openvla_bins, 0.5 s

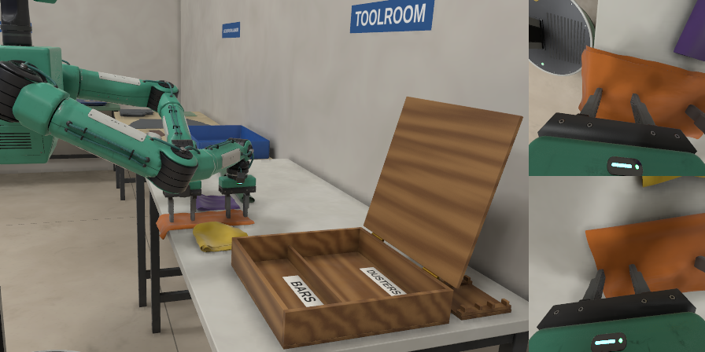R -88 121 1624, -3 97 24, -94 6 -34, 46. L -255 128 1569, -4 97 24, 94 -5 33, 54. Base. Camera 1378, 4 -97 -24

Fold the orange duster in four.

128 126 128 128 128 128 106 128 126 128 128 128 128 126 128 128 128
